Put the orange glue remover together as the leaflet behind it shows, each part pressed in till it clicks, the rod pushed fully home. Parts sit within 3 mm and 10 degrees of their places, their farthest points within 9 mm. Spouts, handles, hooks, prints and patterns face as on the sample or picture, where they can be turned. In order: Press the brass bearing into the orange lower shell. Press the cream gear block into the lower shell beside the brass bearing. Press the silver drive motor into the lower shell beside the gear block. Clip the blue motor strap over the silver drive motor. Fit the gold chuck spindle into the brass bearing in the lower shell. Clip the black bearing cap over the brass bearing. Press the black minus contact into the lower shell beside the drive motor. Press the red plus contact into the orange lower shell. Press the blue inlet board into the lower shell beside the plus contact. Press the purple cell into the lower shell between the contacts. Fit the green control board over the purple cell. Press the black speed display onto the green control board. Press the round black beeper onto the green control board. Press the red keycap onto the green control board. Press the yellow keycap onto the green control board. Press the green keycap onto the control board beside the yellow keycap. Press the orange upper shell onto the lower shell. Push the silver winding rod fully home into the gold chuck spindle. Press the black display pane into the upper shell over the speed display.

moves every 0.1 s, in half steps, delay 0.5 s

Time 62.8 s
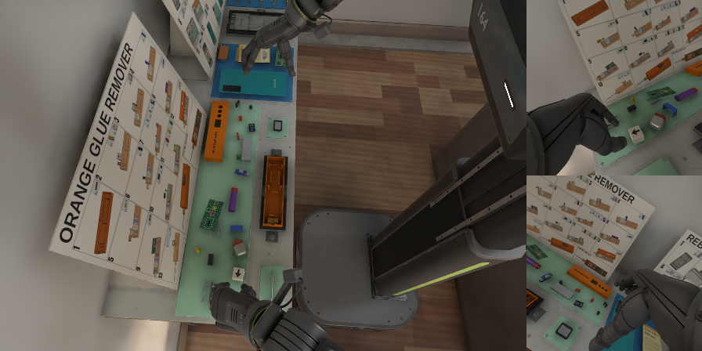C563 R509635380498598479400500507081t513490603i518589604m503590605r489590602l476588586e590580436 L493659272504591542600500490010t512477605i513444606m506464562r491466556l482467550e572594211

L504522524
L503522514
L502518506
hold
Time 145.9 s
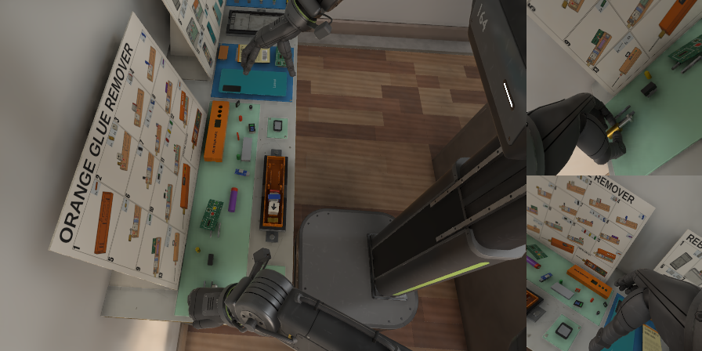C563 R509635380498598479400500507081t513490603i518589604m503590605r489590602l476588586e590580436 L481671267500600500600500495005t514474591i515450593m505463562r492466556l482468550e568607230

Lt500494498i501506497m500500497r500500498l500500498
Li501507497r500500498l500500498
Lt500493498m500500497r500500498l501499498
Lr500500498
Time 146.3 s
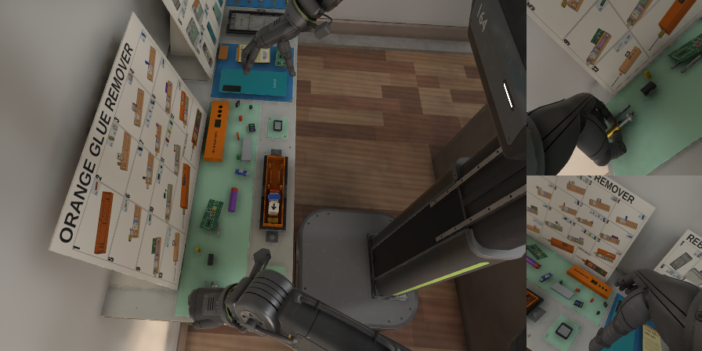C563 R509635380498598479400500507081t513490603i518589604m503590605r489590602l476588586e590580436 L482671267500600500600500495003t515473590i516451591m506463559r492466553l482467548e568607230

Lt501493497m500500498r500500498l500499498
hold
hold
Lm500499499r500499499l500499499
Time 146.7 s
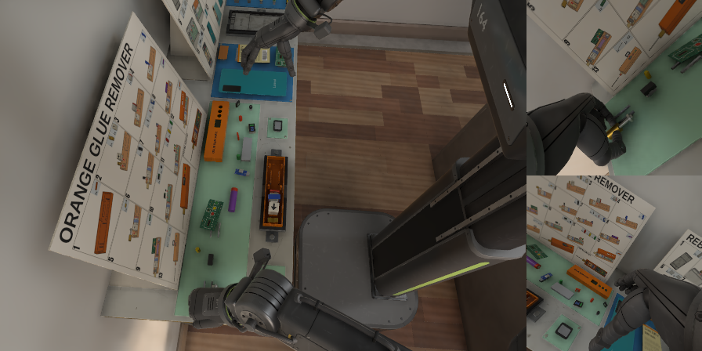C563 R509635380498598479400500507081t513490603i518589604m503590605r489590602l476588586e590580436 L481671267500600500600500495003t515473590i515451592m506463556r492466551l482467546e568607230

L502496499
L502490499
L502478499
L505464502r499499499
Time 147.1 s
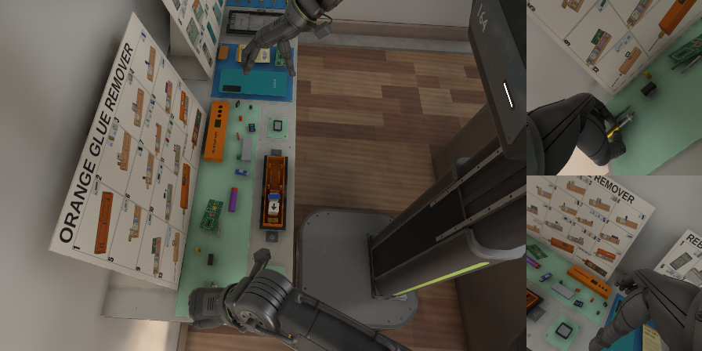C563 R509635380498598479400500507081t513490603i518589604m503590605r489590602l476588586e590580436 L481671267500600500600500495003t515473590i515451592m506463554r492466549l482466544e568607230

L512454511
L527454529502500499500
L542460549502502499500
L562472574504502499500e533512516
L576484590504502501500
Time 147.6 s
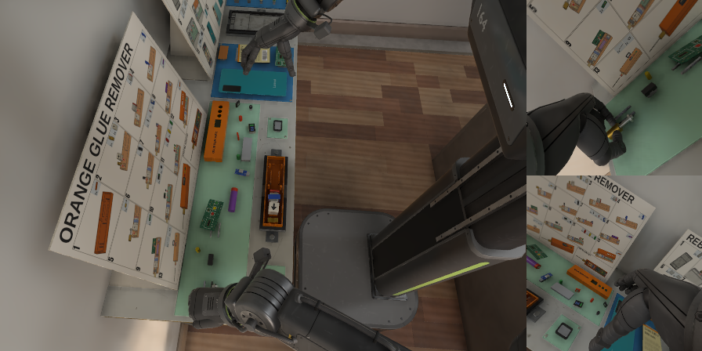C563 R509635380498598479400500507081t513490603i518589604m503590605r489590602l476588586e590580436 L481669267500600500600500495003t515473590i515451592m506462553r492465548l482465543e569607229

L584492602506502500500
L588496605
L590500606504502501500
L584502600504502501500
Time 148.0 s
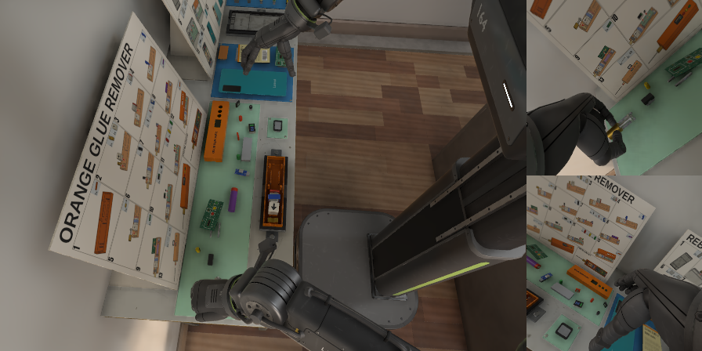C563 R509635380498598479400500507081t513490603i518589604m503590605r489590602l476588586e590580436 L484663270500600500600500495003t515473590i515451592m506462553r491465547l482465543e571607229

L571504583
L554502564504500499500
L535504541
L520502521
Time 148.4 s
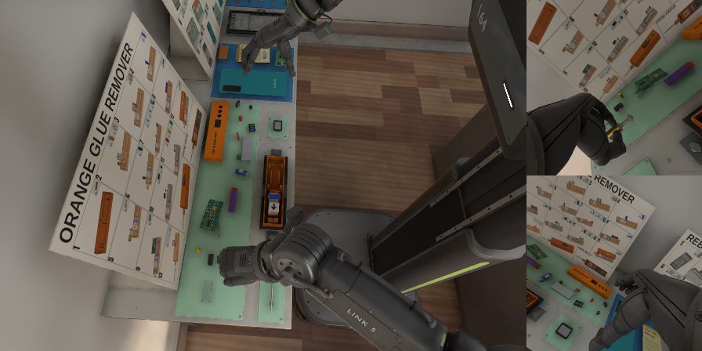C563 R509635380498598479400500507081t513490603i518589604m503590605r489590602l476588586e590580436 L496661285500600503600500494003t515473590i515451592m506462553r491465547l482465543e578610234

hold
hold
hold
hold
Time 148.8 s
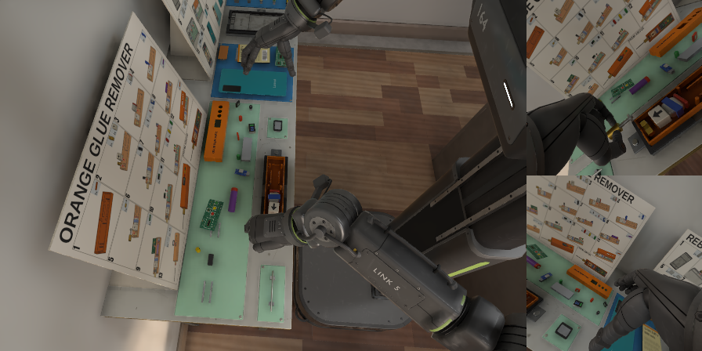C563 R509635380498598479400500507081t513490603i518589604m503590605r489590602l476588586e590580436 L508662299500600504600500493003t515473590i515451592m506462553r491465547l482465543e585613242

hold
hold
hold
L501500497
hold
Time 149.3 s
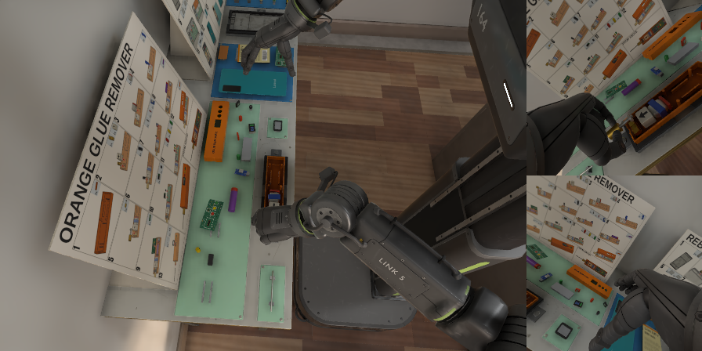C563 R509635380498598479400500507081t513490603i518589604m503590605r489590602l476588586e590580436 L510662302501600505600499494003t515473590i515451592m506462553r491465547l482465543e587613244

hold
L501502497
L501506497
L501510497501502502500
L501512497
L503514497
L503514497
L503514497
L501512497e494498494
L500510500e494498494
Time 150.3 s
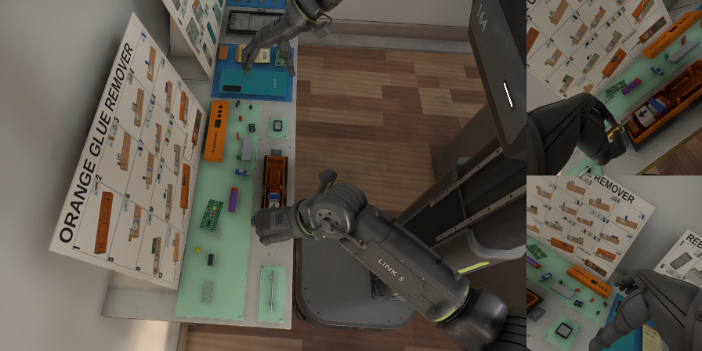C563 R509635380498598479400500507081t513490603i518589604m503590605r489590602l476588586e590580436 L510663301501600505600500493003t515473590i515451592m506462553r491465547l482465543e587613244

L500508500t500494497i502507495r500499500e494500496
L502506499e499500498
L504504499501502496500e496502501
L502504499500502489500e486502503
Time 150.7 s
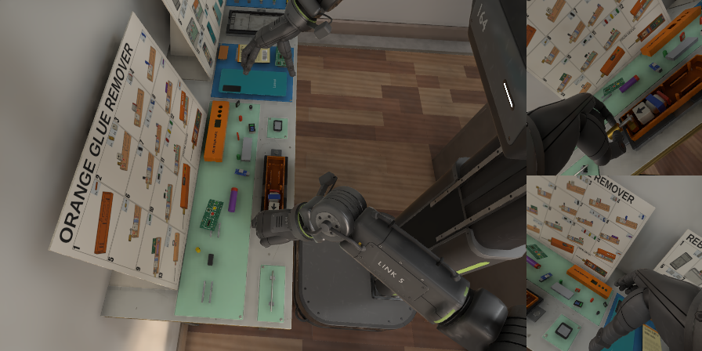C563 R509635380498598479400500507081t513490603i518589604m503590605r489590602l476588586e590580436 L510666301500600505600500493003t515473590i515451592m506462553r491465547l482465543e587613244

L499502498498500477500
L497502499496500465500
L497500499498500463500
L498500501497500467500
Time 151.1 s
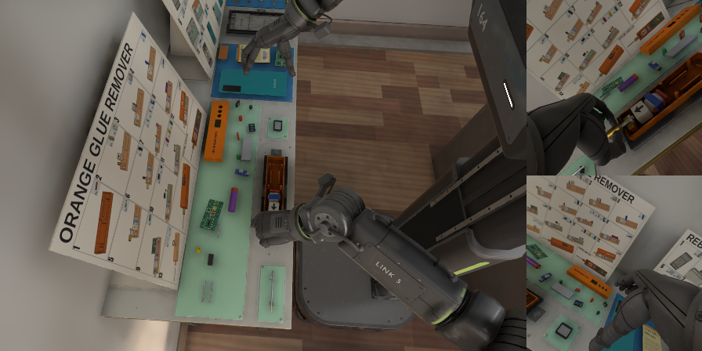C563 R509635380498598479400500507081t513490603i518589604m503590605r489590602l476588586e590580436 L510667301500600505600500493003t515473590i516452591m506462553r491464547l482465543e586613244

L502498499500500487500t500493497i500506497
L504498499502500512500
L506498498503500533500
L508498497503500544500
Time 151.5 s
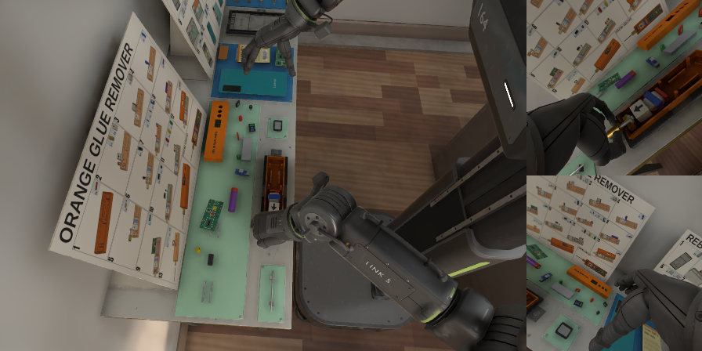C563 R509635380498598479400500507081t513490603i518589604m503590605r489590602l476588586e590580436 L510668301512599504599488492003t515473590i517452591m506462553r491464547l482465543e583613245

L506498498505500549500
L506498498505500551500
L506498500505502549500
L508500499503502545500e558490507
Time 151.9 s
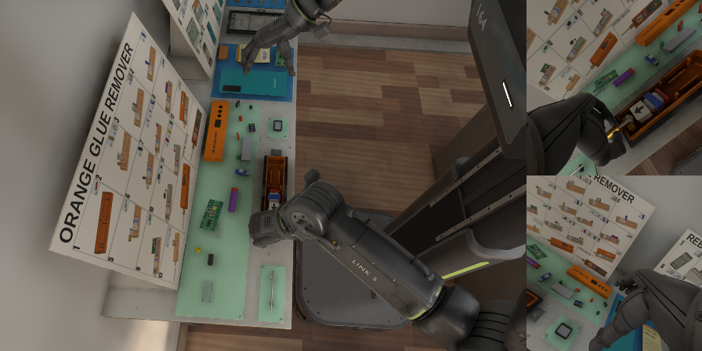C563 R509635380498598479400500507081t513490603i518589604m503590605r489590602l476588586e590580436 L510668301518598504598482493004t514473590i516452591m506462553r491464547l482465543e579614246

L506500500501502527500
L504502499501500504500
L500500500499500479500
L497502499498500465500
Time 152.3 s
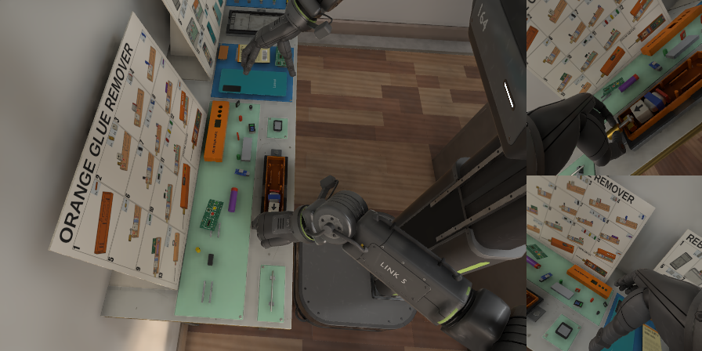C563 R509635380498598479400500507081t513490603i518589604m503590605r489590602l476588586e590580436 L510667301493600506599508493003t514473590i515452591m506462553r491464547l482465543e588613244

L497500499498500463500
L500500500498502471500
L502500499498502482500
hold
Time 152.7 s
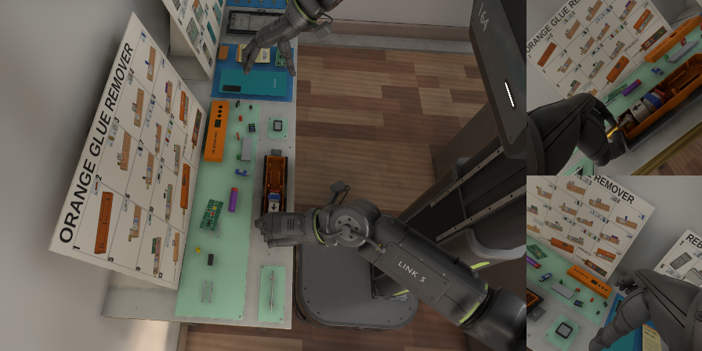C563 R509635380498598479400500507081t513490603i518589604m503590605r489590602l476588586e590580436 L510667301480598507598521492003t514473590i515452592m506462553r491464547l482465543e595612245

L502498499
hold
hold
hold
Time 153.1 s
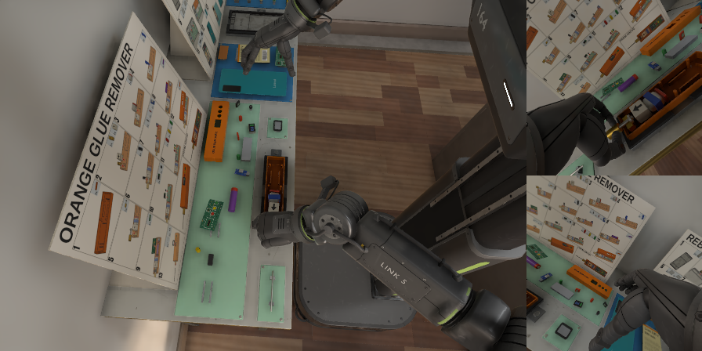C563 R509635380498598479400500507081t513490603i518589604m503590605r489590602l476588586e590580436 L510668301497600506600503492003t514473590i515452591m506462553r491464547l482465543e588613244

Lt501496499i501504498
Lt500499500i500501500
Lt500501500i500499500
Lt500502500i500498500
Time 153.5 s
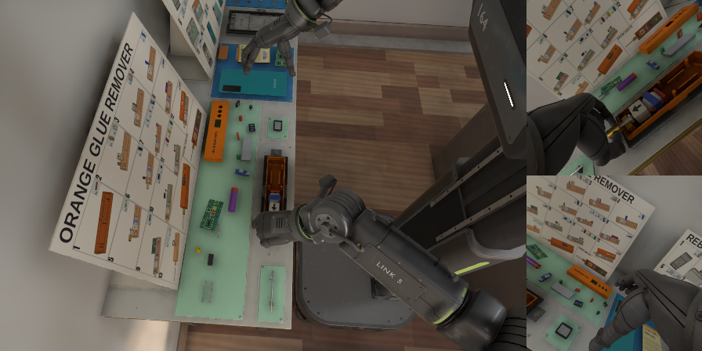C563 R509635380498598479400500507081t513490603i518589604m503590605r489590602l476588586e590580436 L510668302500600505600500492003t514473590i515452591m506462553r491464547l482465543e587613244

Lt500503500i500498500
Li500498500
Lt500501500i499497500m500501503r500501502l500500501
Lt500499500m500500505r500502503l500501503
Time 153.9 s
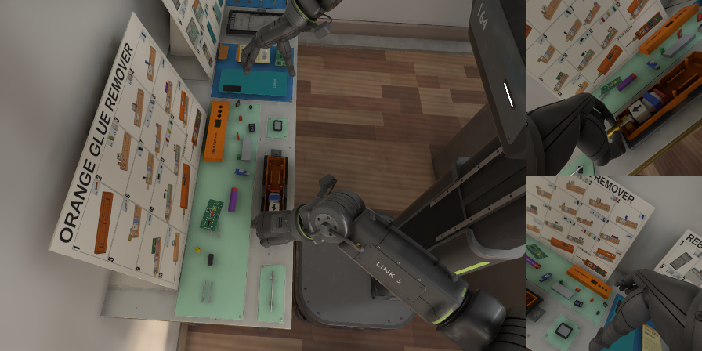C563 R509635380498598479400500507081t513490603i518589604m503590605r489590602l476588586e590580436 L510668302500600505600500492003t514473590i515452592m506462553r491464547l482465543e587613244

Lm500500505r500503504l501502504
L501498497m500500505r500501505l500501504
L502494499m500501504
L501486502r500499503l500500502
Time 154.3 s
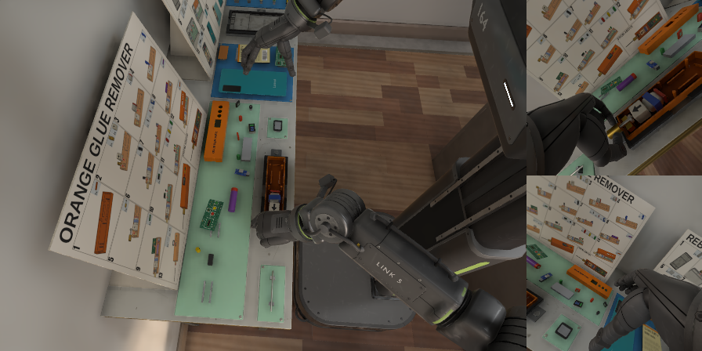C563 R509635380498598479400500507081t513490603i518589604m503590605r489590602l476588586e590580436 L510668302500600505600501492007t514476590i515449592m506462553r491464547l482465543e587613244

L503482508498498501500r500500502
L503484516494498500500m500500501
L503490520492500501500l500500501
L502494518492500501500
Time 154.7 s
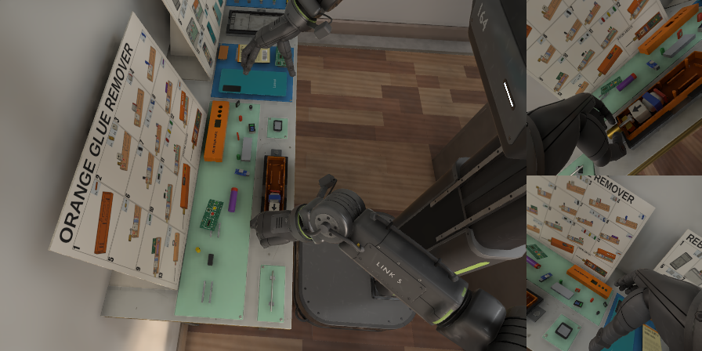C563 R509635380498598479400500507081t513490603i518589604m503590605r489590602l476588586e590580436 L510668302500600505600501492007t514475590i515447592m506463560r491466553l482467547e587613244

L503498514
Ll501500501
hold
hold
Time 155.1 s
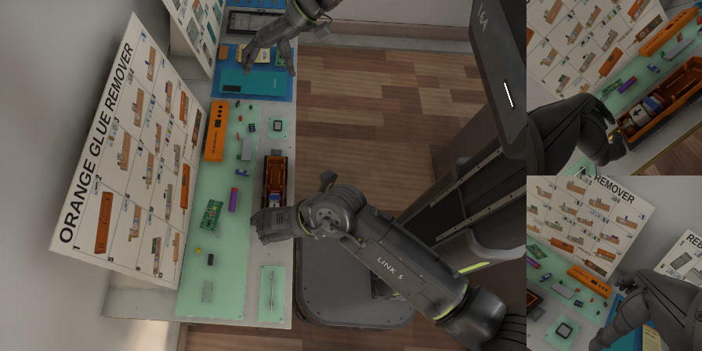C563 R509635380498598479400500507081t513490603i518589604m503590605r489590602l476588586e590580436 L510665303500600504600500492007t514475590i515447592m506464562r491466555l482467549e587613245

hold
Lt501497500i501504500
Lt501496500i501505500
Li501505500
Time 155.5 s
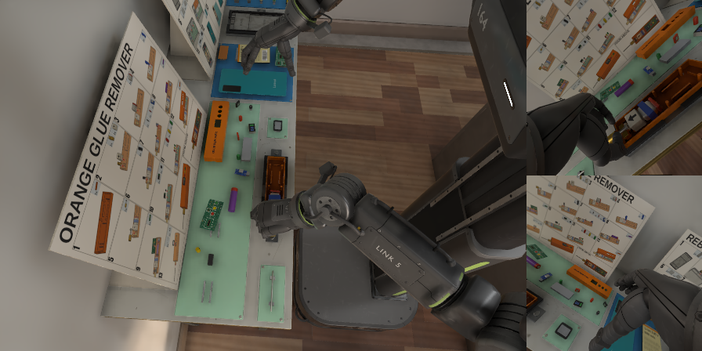C563 R509635380498598479400500507081t513490603i518589604m503590605r489590602l476588586e590580436 L510665305500600501600500492007t514475590i515447592m506464562r491466555l482467550e586614248

Lt500497500i500505500
Li500505500
Lt500498500i501505500
Lt500497500
Lt500496500
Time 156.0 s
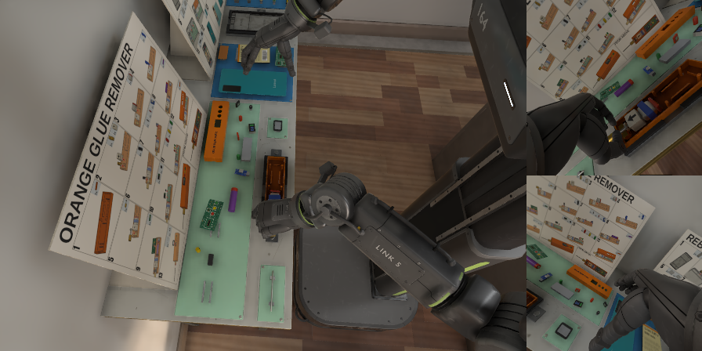C563 R509635380498598479400500507081t513490603i518589604m503590605r489590602l476588586e590580436 L510665305500600501600500492002t515472590i516451592m506464562r491466555l482467550e586614248

Lt500496500
Lt500496500
L501500497t500499499i500503498
L501504497t500498498m500500498r500500498l500500498
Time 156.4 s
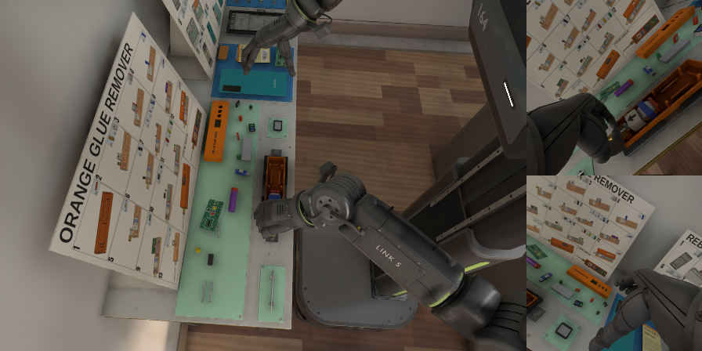C563 R509635380498598479400500507081t513490603i518589604m503590605r489590602l476588586e590580436 L510665305500600501600500492000t515469590i516456592m506464562r491466555l482467550e586614248

L501508497i500504498
L501510497m500500497r500500497l500500498
L502510499l500500498
L502510499m500500498r500499498
L502510499i501503498
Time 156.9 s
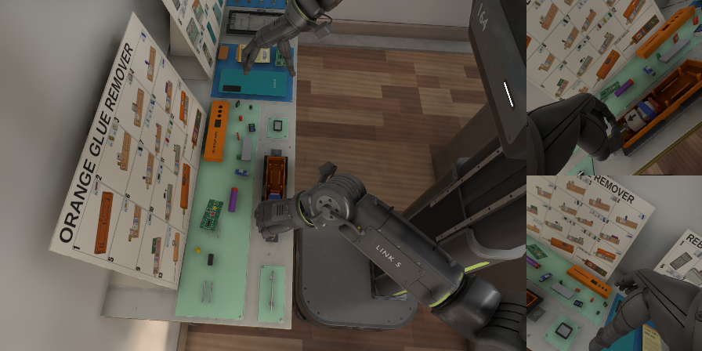C563 R509635380498598479400500507081t513490603i518589604m503590605r489590602l476588586e590580436 L510665305500600501600500492000t515466591i516457592m506464562r491466555l482467550e586614248

L502512499t501496498i501505497
Lm500499499r500500499l500499499
hold
Lm500500499
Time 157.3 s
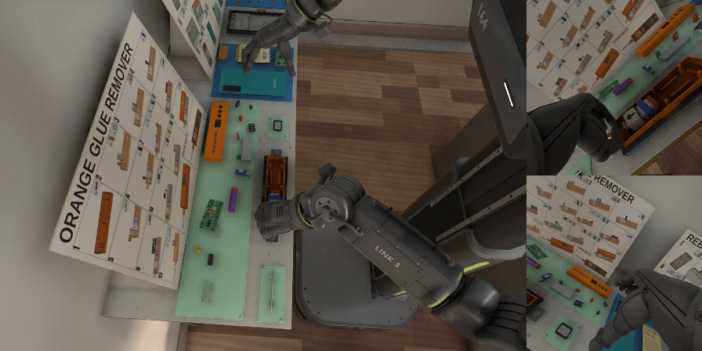C563 R509635380498598479400500507081t513490603i518589604m503590605r489590602l476588586e590580436 L510667305500600501600500492000t514467590i516458592m506464559r492466552l482467547e586614249

hold
L503510497
hold
hold
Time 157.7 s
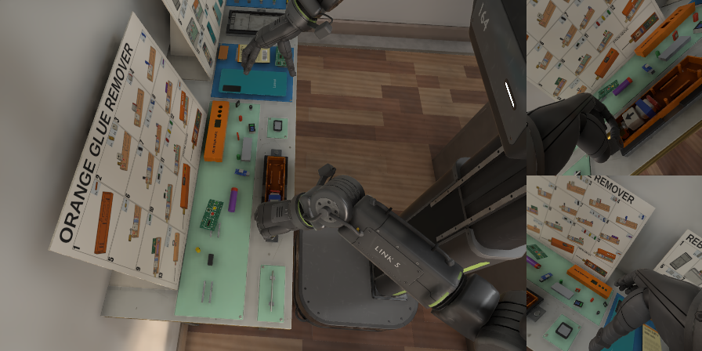C563 R509635380498598479400500507081t513490603i518589604m503590605r489590602l476588586e590580436 L510667305499600501600501492000t514467589i516458591m506463557r492466551l482466546e586614249

hold
L503512497
L503516497
L503520497
hold
L503520497
L504520499
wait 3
